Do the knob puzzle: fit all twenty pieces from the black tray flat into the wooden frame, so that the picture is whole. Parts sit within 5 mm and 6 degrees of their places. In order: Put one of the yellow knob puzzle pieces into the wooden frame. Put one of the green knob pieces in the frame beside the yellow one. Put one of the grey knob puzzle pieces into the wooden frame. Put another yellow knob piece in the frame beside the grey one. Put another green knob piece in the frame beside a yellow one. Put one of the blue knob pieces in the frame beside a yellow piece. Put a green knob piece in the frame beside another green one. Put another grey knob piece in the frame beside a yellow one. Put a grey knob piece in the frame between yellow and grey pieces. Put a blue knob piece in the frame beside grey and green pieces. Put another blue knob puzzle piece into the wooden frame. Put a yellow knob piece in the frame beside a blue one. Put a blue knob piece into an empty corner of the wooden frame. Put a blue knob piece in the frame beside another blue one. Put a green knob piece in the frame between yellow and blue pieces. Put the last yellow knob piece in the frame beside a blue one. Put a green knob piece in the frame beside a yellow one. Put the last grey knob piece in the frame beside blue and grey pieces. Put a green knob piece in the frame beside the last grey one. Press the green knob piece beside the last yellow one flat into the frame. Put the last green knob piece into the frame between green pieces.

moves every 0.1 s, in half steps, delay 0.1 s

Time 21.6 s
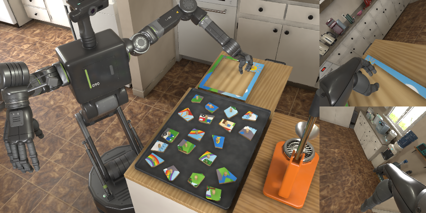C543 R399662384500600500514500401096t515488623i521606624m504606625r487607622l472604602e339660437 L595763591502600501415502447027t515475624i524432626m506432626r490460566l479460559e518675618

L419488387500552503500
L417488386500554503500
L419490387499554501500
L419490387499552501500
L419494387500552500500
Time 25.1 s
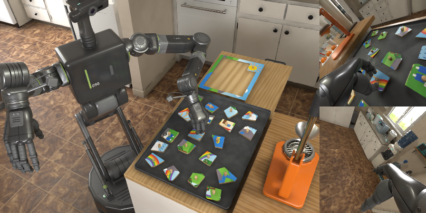C543 R399662383500600500514500401096t515488623i521606624m504606625r487607622l472604602e339660437 L520766490500600500456500590022t515472624i524435626m506435626r490460566l478461560e533712588

L497518500t500495500i500506500m500506500
L497514500t500495500i500506500m500506500
L499508501t500495500i500506500m500506500
Lt500495500i500506500m500506500
Lt500499499m500501499
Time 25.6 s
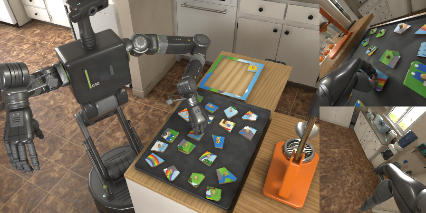C543 R400662383500600500514500401096t515488623i521606624m504606625r487607622l472604602e339660437 L520770490500600500456500590006t515465625i524445626m506444626r490460566l478461560e533713588

Lt500495498i499502499m500502498r500500499l501500499
Lt501492497i498503498m500504497r500500497l501500497
L500488500t501493498i499502498m500503498
L501474501t501495499i499502499m500502499r500500497l500500497
L504456507500498500500r500500497
